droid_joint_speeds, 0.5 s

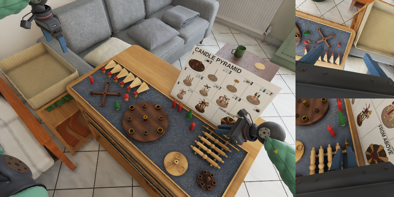R joints 89 57 -89 107 -61 56 -48, 760 -174 842, 4 69 -72, 100 -3 2, 15. L joints 16 113 2 115 118 -97 24, 519 570 1081, 0 0 -100, 0 100 0, 110. Torso joints 451. Camera 244 -160 1566, 48 38 -79, 63 -77 2

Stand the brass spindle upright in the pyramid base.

[-0.06, 0.01, -0.01, -0.03, 0.00, -0.03, -0.02, 0.87, 0.00, 0.00, 0.00, 0.00, 0.00, 0.00, 0.00, 0.00, 0.000]
